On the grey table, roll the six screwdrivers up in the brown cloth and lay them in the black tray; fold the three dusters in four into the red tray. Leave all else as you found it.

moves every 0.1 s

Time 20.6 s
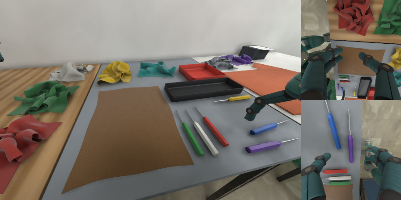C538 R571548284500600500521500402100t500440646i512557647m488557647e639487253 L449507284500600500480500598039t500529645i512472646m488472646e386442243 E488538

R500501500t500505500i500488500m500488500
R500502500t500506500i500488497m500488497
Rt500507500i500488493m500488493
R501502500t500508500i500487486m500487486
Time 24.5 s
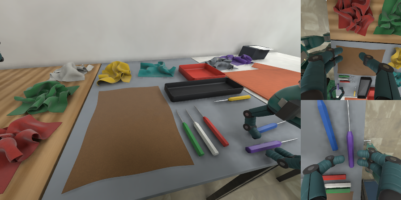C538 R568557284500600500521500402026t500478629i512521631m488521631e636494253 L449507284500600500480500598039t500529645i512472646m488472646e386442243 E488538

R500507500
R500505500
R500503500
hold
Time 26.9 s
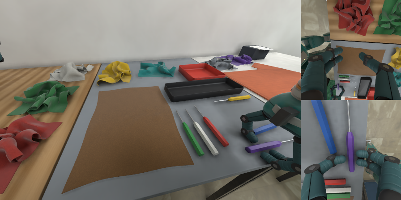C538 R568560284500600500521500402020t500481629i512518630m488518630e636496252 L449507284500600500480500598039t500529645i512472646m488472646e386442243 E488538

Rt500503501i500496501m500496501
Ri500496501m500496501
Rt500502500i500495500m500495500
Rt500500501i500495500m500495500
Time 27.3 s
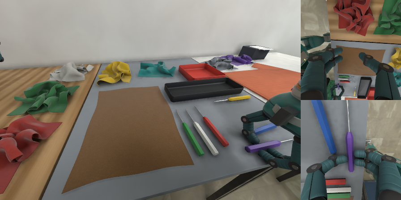C538 R568560284500600500521500402013t500484629i512514631m488514631e636496252 L449507284500600500480500598039t500529645i512472646m488472646e386442243 E488538

R500498500t500499500i500499500m500499500
R500495500t500502499i500499499m500499499
R500493500t500503497
R500492500t500504498i500497498m500497498
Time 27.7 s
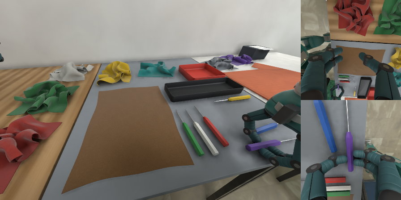C538 R568558284500600500521500402011t500484629i512513630m488513630e636495252 L449507284500600500480500598039t500529645i512472646m488472646e386442243 E488538

R500492501i500497499m500497499
R500492501
R500492500
R500493499t500503499
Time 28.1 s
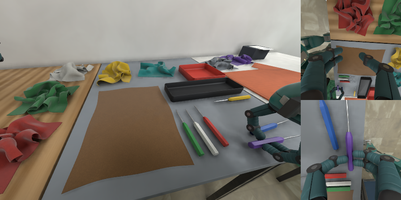C538 R568555284500600500521500402009t500485629i512512630m488512630e636493253 L449507284500600500480500598039t500529645i512472646m488472646e386442243 E488538

R500493500
R500493500
R500495500
hold
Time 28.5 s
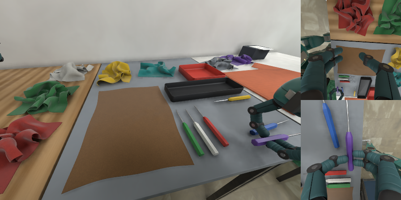C538 R568552284500600500521500402009t500485629i512512630m488512630e637492254 L449507284500600500480500598039t500529645i512472646m488472646e386442243 E488538

hold
hold
R493499502
R485497504
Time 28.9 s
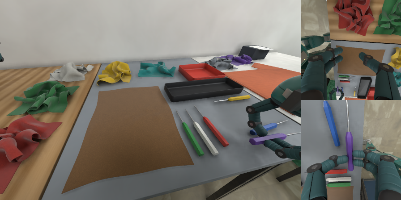C538 R566552284500600500521500402009t500485629i512512630m488512630e636493254 L449507284500600500480500598039t500529645i512472646m488472646e386442243 E488538

R477495506
R471494507
R468494507
R468495506e472511528
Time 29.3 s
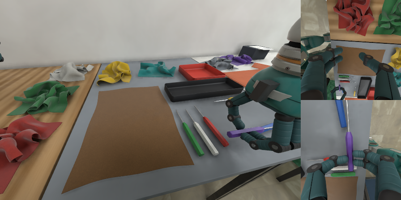C538 R553549287500600500521500402009t500485629i512512630m488512630e626500264 L449507284500600500480500598039t500529645i512472646m488472646e386442243 E488538

R467497505e473504529
R467498505e472499529
R467499505e471498527
R466500504e471497526
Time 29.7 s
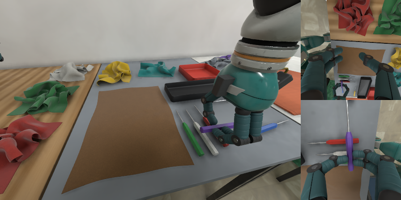C538 R539548289500600500521500402009t500485629i512512630m488512630e614501277 L449507284500600500480500598039t500529645i512472646m488472646e386442243 E488538

R466500503e470496524
R467500504e469499521
R467500504e469496520
R466500504e468495519
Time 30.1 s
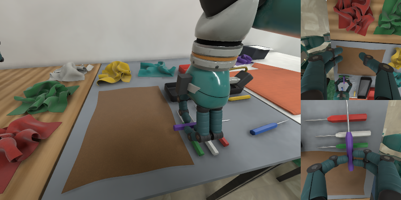C538 R524548291500600500521500402009t500485629i512512630m488512630e600500287 L449507284500600500480500598039t500529645i512472646m488472646e386442243 E488538

R466499504
R466500503
R467500504
R467500504
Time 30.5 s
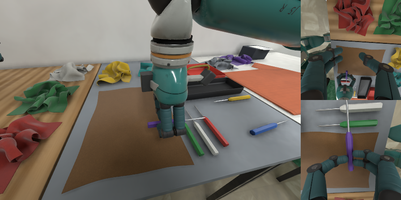C538 R509548292500600500521500402009t500485629i512512630m488512630e585500292 L449507284500600500480500598039t500529645i512472646m488472646e386442243 E488538

R466500504
R466501504
R468503503
R470505502
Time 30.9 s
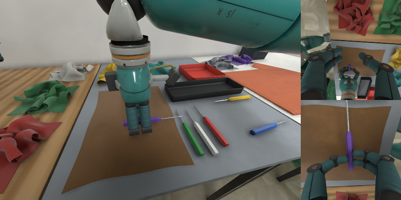C538 R495549294500600499521499402009t500485629i512512630m488512630e571500294 L449507284500600500480500598039t500529645i512472646m488472646e386442243 E488538

R473509501
R476513500
R484516499
R491516499
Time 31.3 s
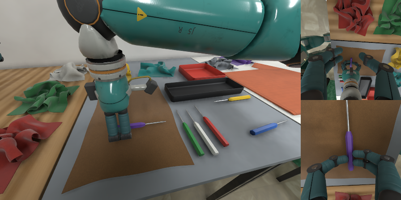C538 R486555294500600500521500402009t500485629i512512630m488512630e561502293 L449507284500600500480500598039t500529645i512472646m488472646e386442243 E488538

R496514499
R499510500
R500506500
hold
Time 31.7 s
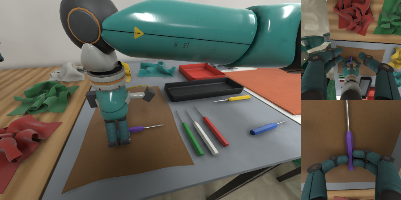C538 R485559294500600500521500402009t500486629i512511630m488511630e560504292 L449507284500600500480500598039t500529645i512472646m488472646e386442243 E488538

hold
Rt500502499i500499500m500499500
Rt500500501i500500501m500500501
Rt500498500i500502500m500502500
Rt500497500i500503500m500503500
Rt500495500i500505500m500505500
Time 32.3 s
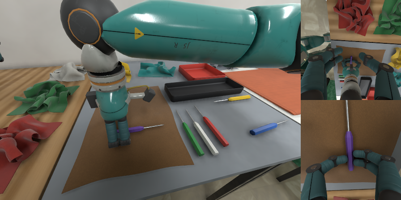C538 R485559294500600500521500402013t500484629i512513630m488513630e560504292 L449507284500600500480500598039t500529645i512472646m488472646e386442243 E488538

Rt500493500i500508500m500508500
Rt500495500
hold
hold
hold
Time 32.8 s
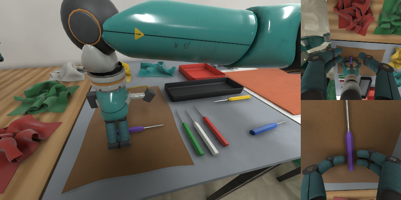C538 R485559294500600500521500402026t500478629i512521630m488521630e560504292 L449507284500600500480500598039t500529645i512472646m488472646e386442243 E488538

hold
hold
R500492500
R502483500
R510478500
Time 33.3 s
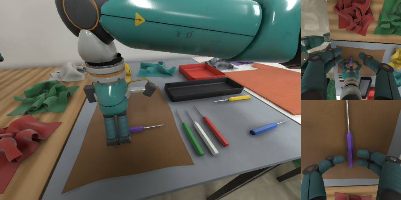C538 R485555294500600500521500402026t500478629i512521630m488521630e560503293 L449507284500600500480500598039t500529645i512472646m488472646e386442243 E488538

R520479500
R529484500
R534489501e533485506
R537493501500499500500e537483505
